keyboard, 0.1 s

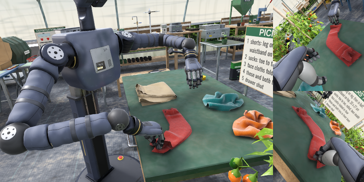R 29 476 589, 17 98 9, 86 -20 47, 0, tips 13 49 124, 22 48 125, 4 52 128, -13 47 121, -28 49 110. L 252 353 892, 0 100 -9, 5 9 99, 61, tips 15 -9 124, 21 -85 125, 4 -85 125, -13 -85 122, -27 -87 109. Base. Camera 1317, -3 38 92, 100 9 0

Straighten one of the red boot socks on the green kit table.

R> r4 s1 k1 q1 j1
